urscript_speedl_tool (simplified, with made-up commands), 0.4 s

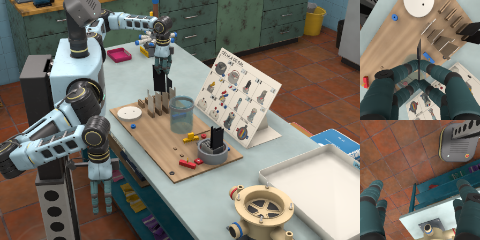R -224 929 1064, 0 100 0, -10 0 100, 112, tips 19 -66 131, 19 66 131, -19 66 131, -19 -66 131. L -74 969 1950, -1 100 0, 31 0 95, 0, tips 19 4 130, 19 -7 131, -19 -5 130, -19 4 130. Base. Camera 1248, 0 53 85, 100 0 0

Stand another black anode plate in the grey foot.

right: speedl(in_tool([-0.001, 0.000, 0.000, 0.00, 0.00, 0.00]), a=5)
right: rq_move(0)
right: set_thumb([0.000, 0.000, 0.000])
right: set_index([0.000, 0.000, 0.000])
right: set_middle([0.000, 0.000, 0.000])
right: set_ring([0.000, 0.000, 0.000])
left: speedl(in_tool([-0.189, -0.132, -0.014, 0.01, 0.00, -0.76]), a=5)
left: rq_move(254)
left: set_thumb([0.000, 0.000, 0.000])
left: set_index([0.000, 0.000, 0.000])
left: set_middle([0.000, 0.000, 0.000])
left: set_ring([0.000, 0.000, 0.000])
set_base([0.000, 0.000, 0.000])
